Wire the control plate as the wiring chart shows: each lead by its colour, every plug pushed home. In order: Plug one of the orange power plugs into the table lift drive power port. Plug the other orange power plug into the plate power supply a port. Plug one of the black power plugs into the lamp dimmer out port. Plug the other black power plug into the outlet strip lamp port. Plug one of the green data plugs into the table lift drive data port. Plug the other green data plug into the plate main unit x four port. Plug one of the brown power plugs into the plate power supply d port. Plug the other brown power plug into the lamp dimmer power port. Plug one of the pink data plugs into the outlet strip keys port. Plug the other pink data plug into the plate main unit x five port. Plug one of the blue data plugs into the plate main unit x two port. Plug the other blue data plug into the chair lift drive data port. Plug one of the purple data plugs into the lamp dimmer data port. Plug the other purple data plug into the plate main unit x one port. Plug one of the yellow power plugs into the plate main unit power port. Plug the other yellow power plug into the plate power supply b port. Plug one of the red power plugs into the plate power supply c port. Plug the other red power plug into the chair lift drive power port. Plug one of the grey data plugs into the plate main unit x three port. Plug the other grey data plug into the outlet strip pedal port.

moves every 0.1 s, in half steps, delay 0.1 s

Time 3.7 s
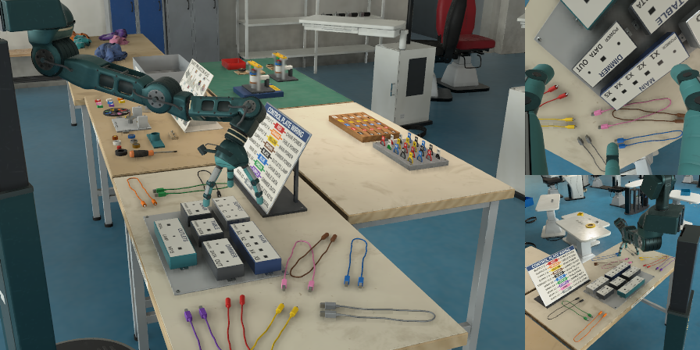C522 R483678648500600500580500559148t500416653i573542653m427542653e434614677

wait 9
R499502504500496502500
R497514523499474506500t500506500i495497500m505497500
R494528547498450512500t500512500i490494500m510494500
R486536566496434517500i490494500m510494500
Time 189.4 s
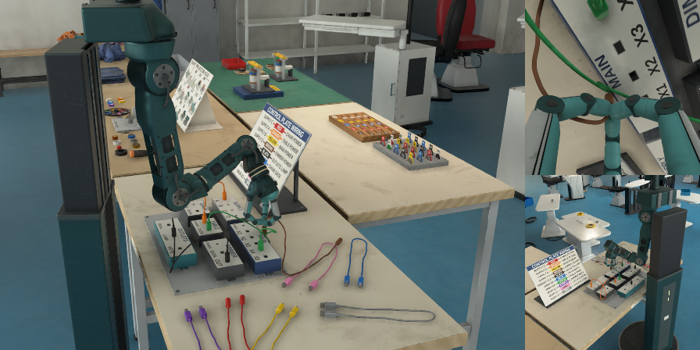C522 R504715675500600500424500565001t500490637i504502635m491505637e442676646

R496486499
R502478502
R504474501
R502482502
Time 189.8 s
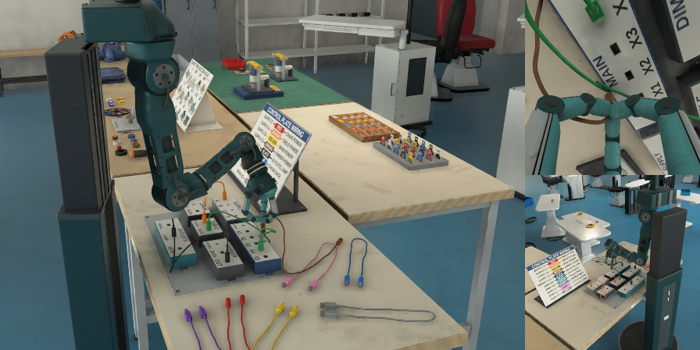C522 R504711674500600500424500565001t500490637i504503635m491505637e441676646

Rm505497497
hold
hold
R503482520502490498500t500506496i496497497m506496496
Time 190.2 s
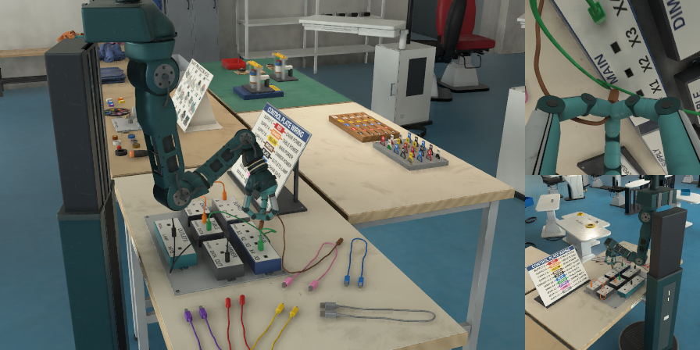C522 R504710674500600500424500565000t500490637i504503635m491505636e442675647

R504464544503478496500t500507495i494497495m507496494
R497450571505466491500t500508495i493496495m509495494
R481450585507456491500
R453466593509448491500
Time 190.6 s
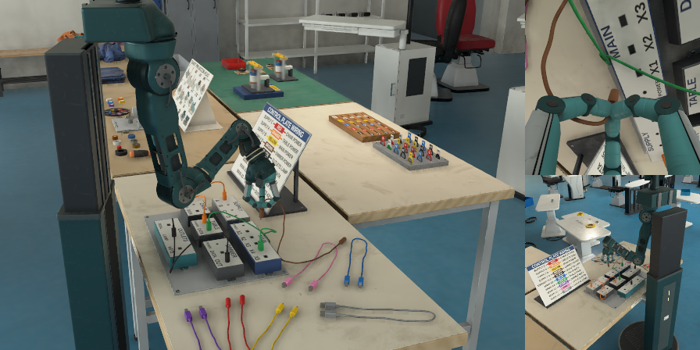C522 R503702685504600503413502550000t500490637i504502635m492505636e444675650

R429490590509444491500t500509494i492495493m510494492
R420518571507450493500t500510493i490495492m511494491
R428538549507460495500t500511492i489494491m512493490
R445544529507470495500
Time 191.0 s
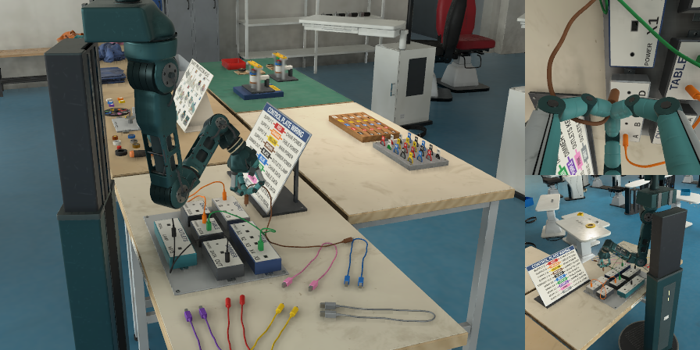C522 R489701702508599510401506515000t500491637i504502636m492505637e440675649

R462540519506478497500
R481530508504488499500t500509493i491495492m511494491
R494524503t500508494i493496493m509495493
R500514500
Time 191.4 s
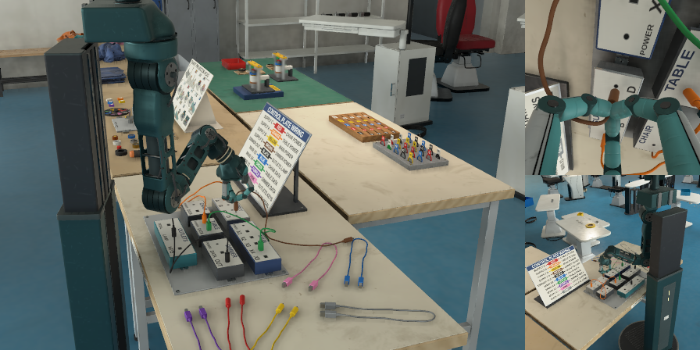C522 R483709706508599514400508502000t500491637i504502636m492505637e435676642

R500504500500500500500i493496494
hold
hold
R502500500506500503500t500510493i490494491m512493491
R502502500513500504500m512493490
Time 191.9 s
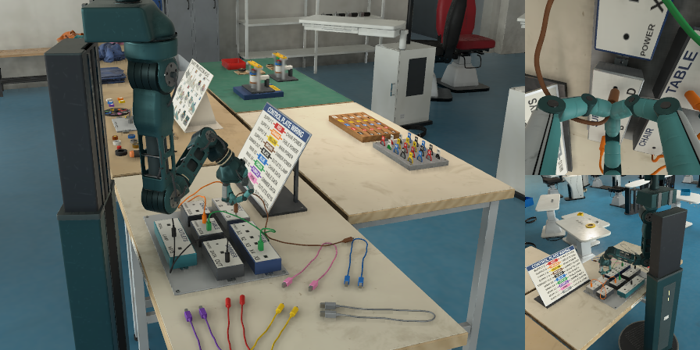C522 R482710706508599514400508502000t500491637i504502636m492505637e435676641

R502504498t500511492
R500504498
R500504500
hold
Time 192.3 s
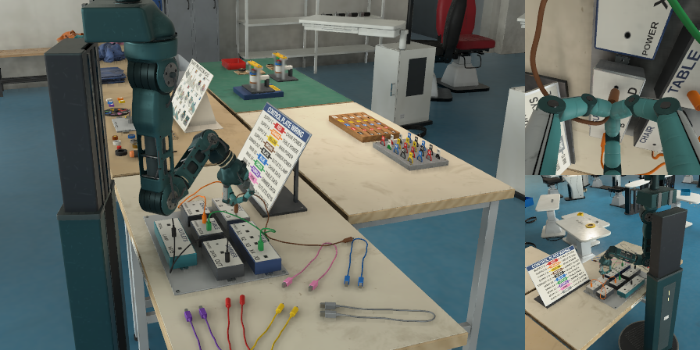C522 R483711706506598520400506502000t500491637i504502636m492505637e434676639

hold
hold
R500500498
R500502498
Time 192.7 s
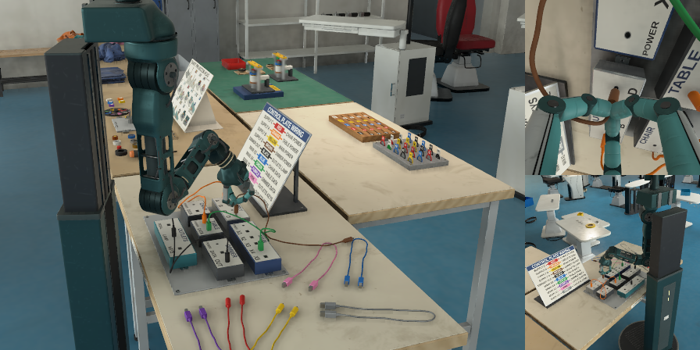C522 R483711706506598519400506502000t500491637i504502636m492505637e434676639

R498504500
R498506500
R500508500
R500510500i489493490m513492489
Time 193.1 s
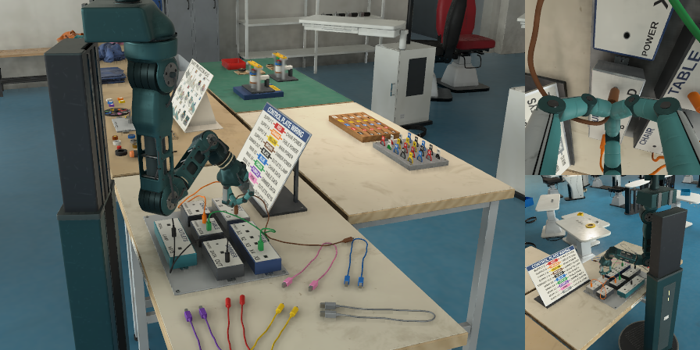C522 R483712706506598520400506502000t500491637i504502636m492505637e434676638

R500510500492500503500t500512491i487493488m515492488
R500510500485500506500t500514490i486492487m516491486
R500512502481500506500t500514489i485491485m517490485
R500514502481500508500
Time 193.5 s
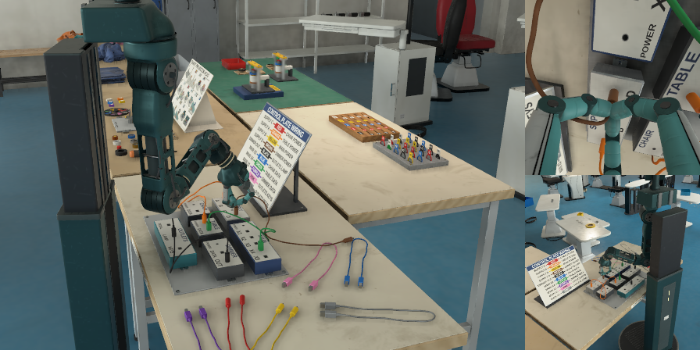C522 R483712706505599514400504502000t500491637i504502636m492505636e435676641

R500514500479500509500
R500516498479500507500
R498516498
R498514498494500503500
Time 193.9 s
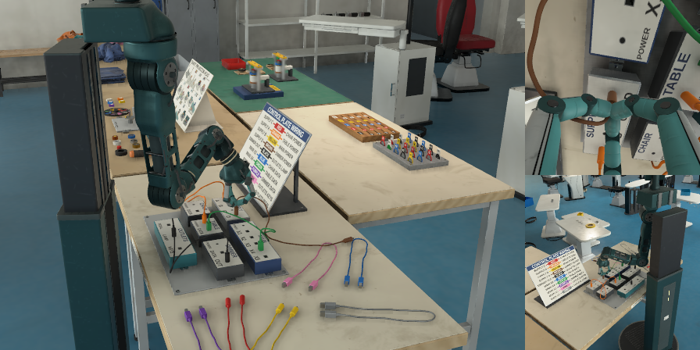C522 R483713706501600501400501502000t500491637i504502635m492505636e438676648

hold
hold
R498514496496500502500t500516487i483490482m519489482
R497520494t500517487i482490482m520489481
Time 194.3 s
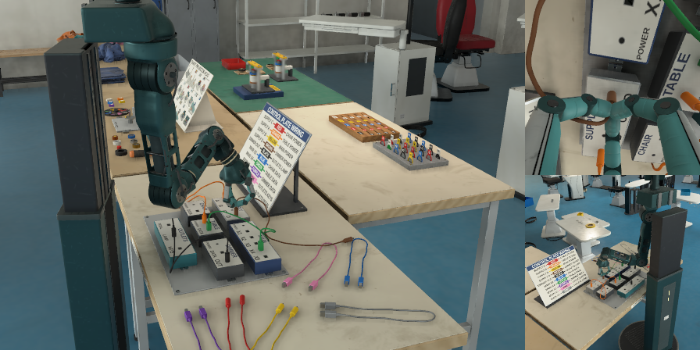C522 R483714706500600500400500502000t500491637i504502635m492505636e438676649

R497524492494500503500
R497528490
R497528490495500505500
R497528490
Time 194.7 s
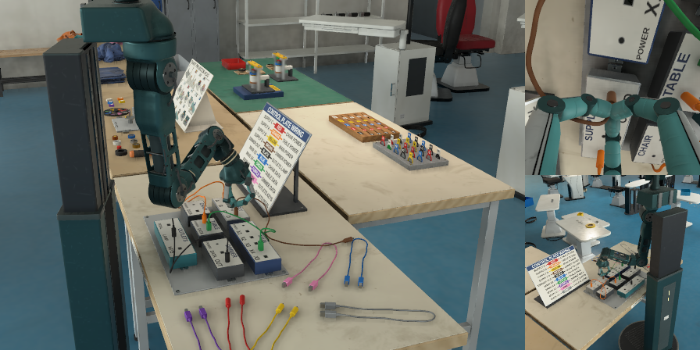C522 R483714706500600499400500502000t500491636i504502635m492505636e439675649

hold
hold
R497514494498500502500t500514489i485491485m518490484
R500502498500500500500t500504495i496498494m507496493
R500500500t500492500i510506500m494503499
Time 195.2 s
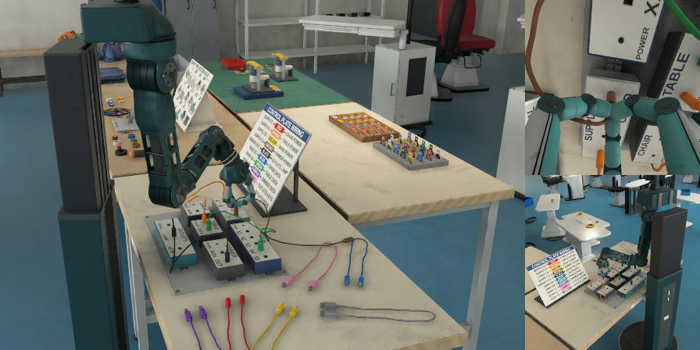C522 R483714706500600499400500502000t500491636i504502635m492505636e439675649

R500498500t500487500i515509501m489506500
Rt500486502i515509503m488507502
R500490500t500492501i509505502
R500470500t500498500m497502501
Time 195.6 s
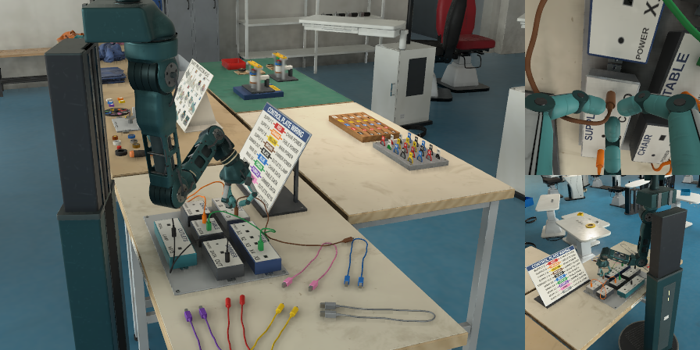C522 R483714706500600499400500502022t500480636i516509636m484509635e439676649

R502448500t500501500
R502432500
R506428497502502500500
R529444478506518499500
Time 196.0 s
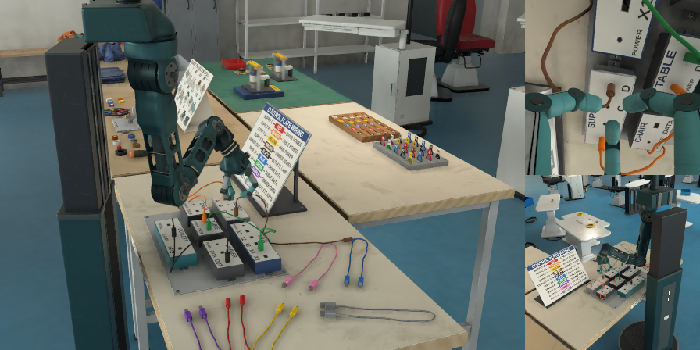C522 R483704706500600500400500502028t500478637i519511636m481511636e440675652

R558468452508538497500
R584486431509552495500
R597492419511556493500
R602498411511556491500
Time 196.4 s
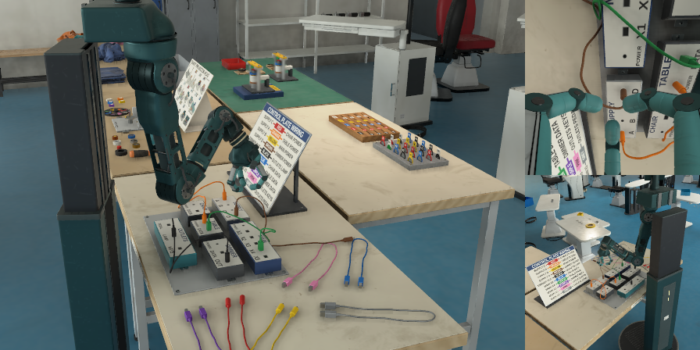C522 R493696697502600505403501525028t500478637i519511636m481511636e444675654

R599502407511556491500
R595506405509554491500
R593508404509554489500
R592510402509552489500
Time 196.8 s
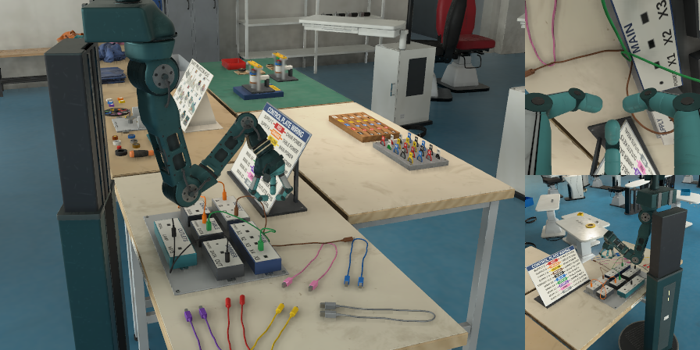C522 R514696678511599511421502561028t500478637i519511636m481511636e449674651

R590510400509552489500
R588510398509550489500
R586510396509550489500
R583512395511548489500
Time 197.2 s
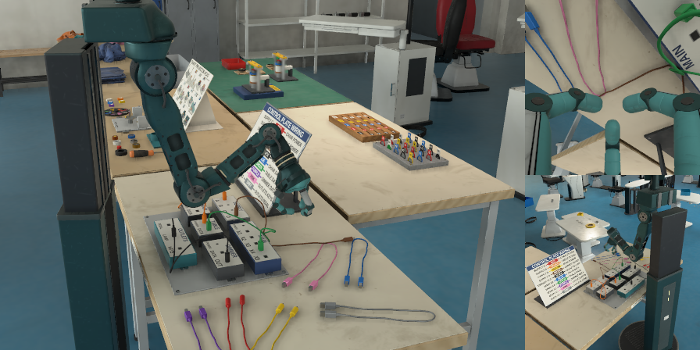C522 R534697657522597512449501586028t500478637i519511636m481511636e456673648

R583512393510548487500
R581510391510548487500
R579508389510546487500
R577508389512546486500
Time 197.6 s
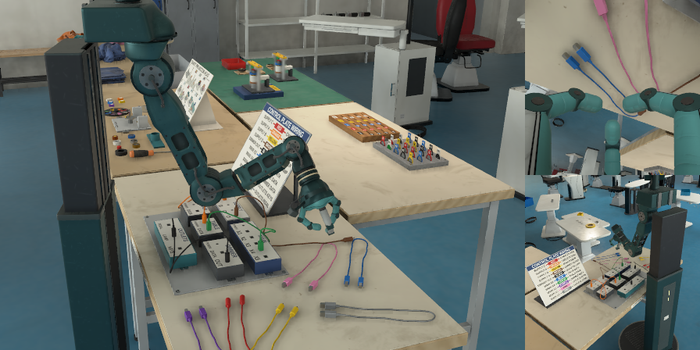C522 R551700635534594510481496598028t500478637i519511636m481511636e467669643

R574508388512546486500
R572508388512546486500
R570506386512546486500
R564502387512546484500
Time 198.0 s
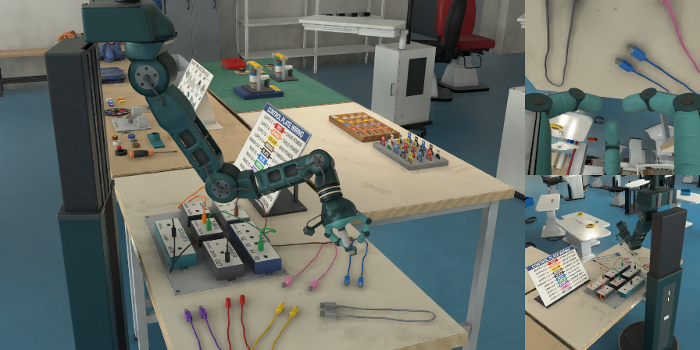C522 R567701611545589506513487598028t500478637i519511636m481511636e480663634

R559500392512544484500
R550498403512540484500
R538496421510532487500
R522498455505518491500
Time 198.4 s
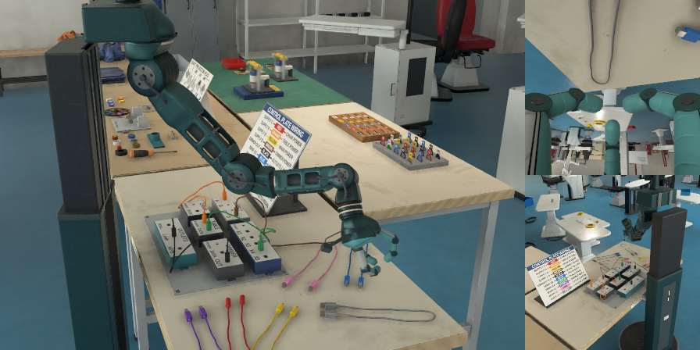C522 R580701588554584499541475588028t500478637i519511636m481511636e492651624

hold
hold
hold
hold
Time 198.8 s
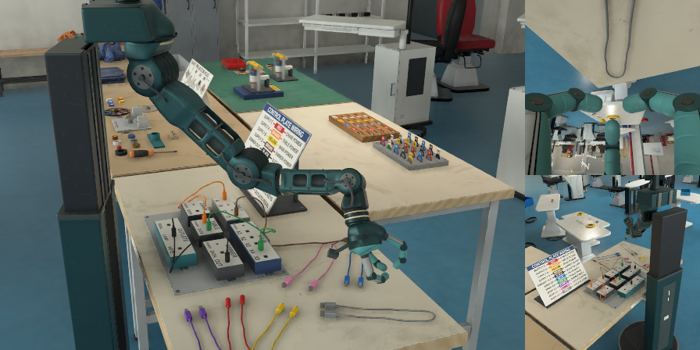C522 R583701582557582496547471584028t500478637i519511636m481511636e495647620

R500500500
B499500503
B497500513
B495500527
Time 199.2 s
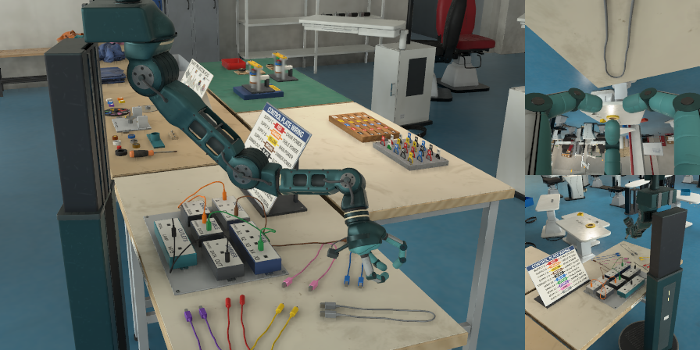C522 R583701582557582496546471584028t500478637i519511636m481511636e495647621

R499498504 B492500541
B489499553
R501500504 B487499563
B486499571
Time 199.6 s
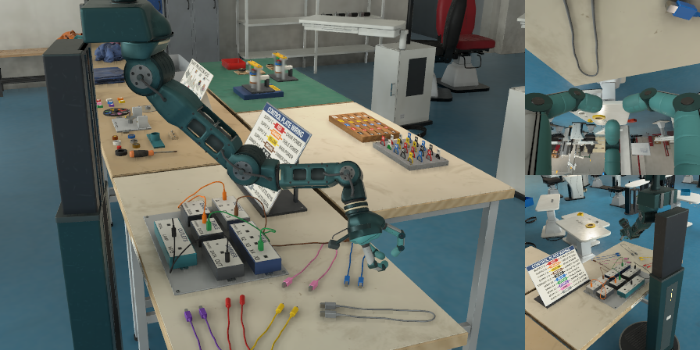C522 R585701601557582502537471588028t500478637i519511636m481511636e494647629

R500498502 B485499575
B484499577
B484499577
B485499574
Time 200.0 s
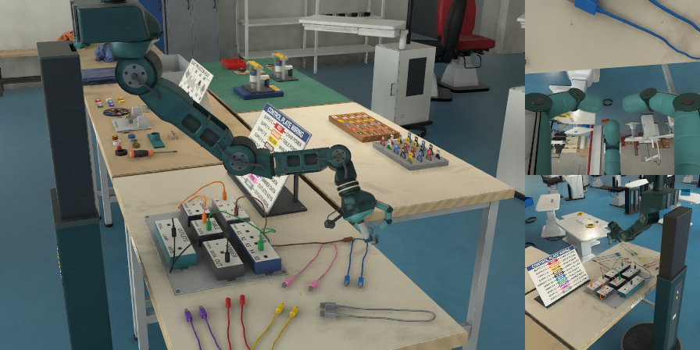C522 R583701637556582515517471594028t500478637i519511636m481511636e488647645

B487499568
B488499559
R502502498 B490499548
B492499536
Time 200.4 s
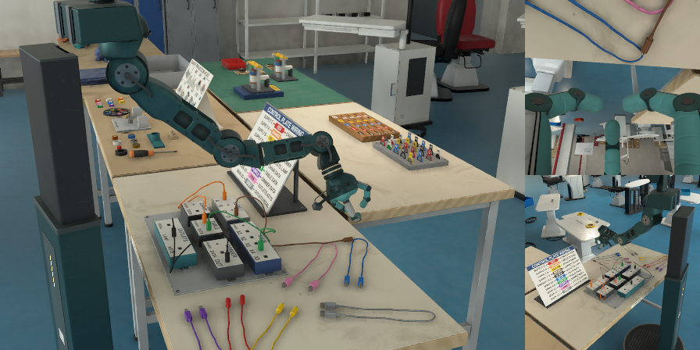C522 R574700671552582525498472596028t500478637i519511636m481511636e480647659

R501500496 B496500522
hold
R502500498
hold
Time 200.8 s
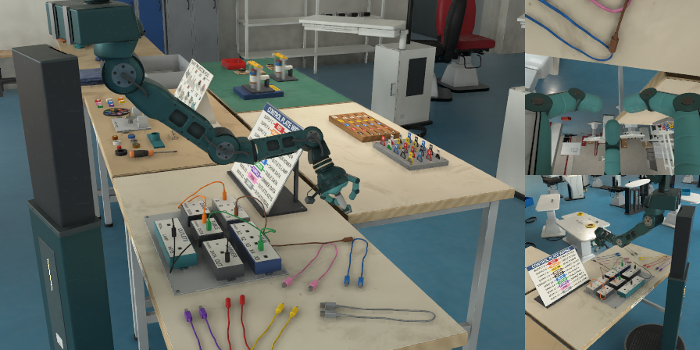C522 R569700682550582529491471595028t500478637i519511636m481511636e476647664

hold
hold
hold
R500500500
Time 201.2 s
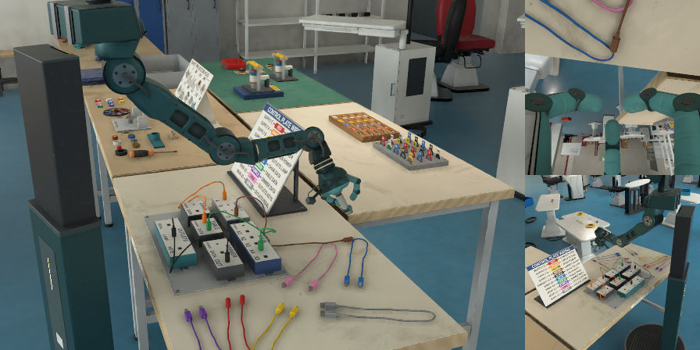C522 R570701681550582529491471595028t500478637i519511636m481511636e476647663

hold
hold
hold
hold
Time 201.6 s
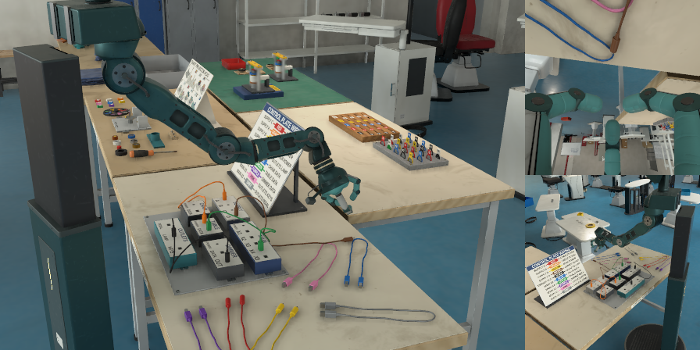C522 R570701681550582529491471595028t500478637i519511636m481511636e476647663

R500504500
R500518500e500518500
R500536500e500536500
R498550500e500546500
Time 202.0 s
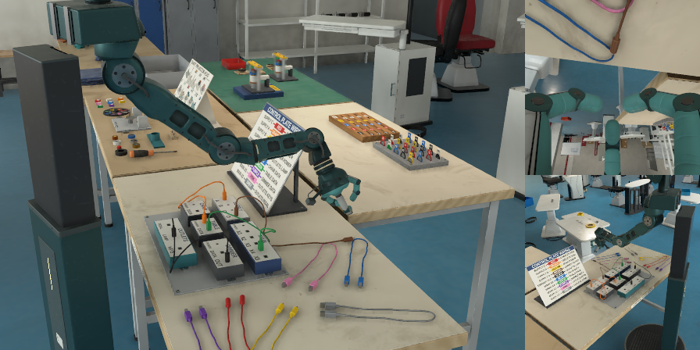C522 R570702681550582529491471595028t500478637i519511636m481511636e476648663

R500552500e500542500
R500546500e500540500
R500540500e500540500
R500534500e500542500
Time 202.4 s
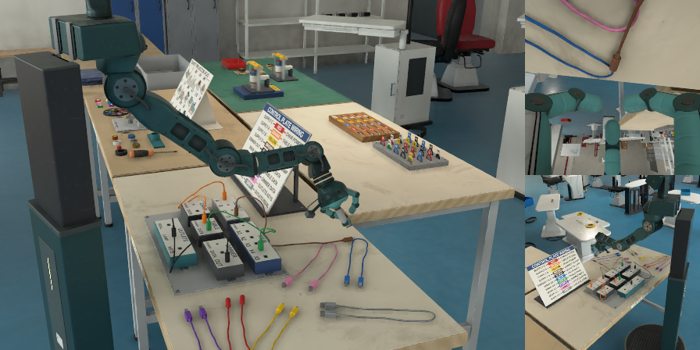C522 R570713681549582529491471595028t500478637i519511636m481511636e476657663

R500528500e500542500
Re500526500
hold
hold
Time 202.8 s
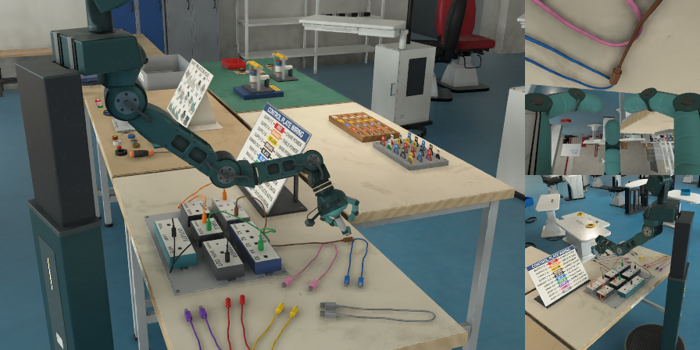C522 R570719681550582529491471595028t500478637i519511636m481511636e476665663

hold
hold
R500514502
R498526502
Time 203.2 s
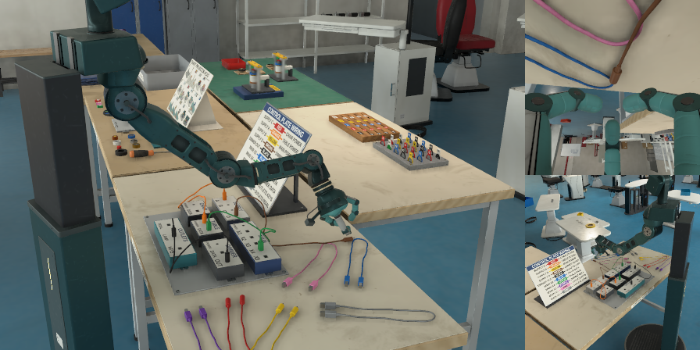C522 R570718681550582529491471595028t500478637i519511636m481511636e476665663

R498532502
R498530502
R498518502
hold
